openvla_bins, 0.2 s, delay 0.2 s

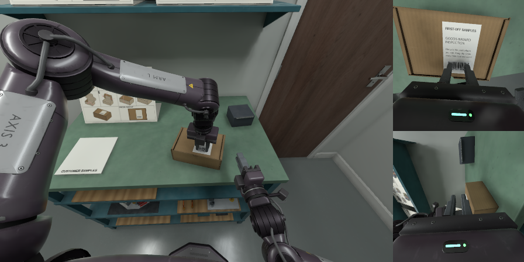R 160 100 528, -11 -65 75, 1 76 65, 13. L 24 71 604, 1 66 75, 97 18 -17, 30. Base. Head 6 46. Camera 576, 0 -69 -72

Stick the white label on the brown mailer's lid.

128 128 128 128 128 128 30 128 129 128 128 128 128 70 128 128 128 128 128
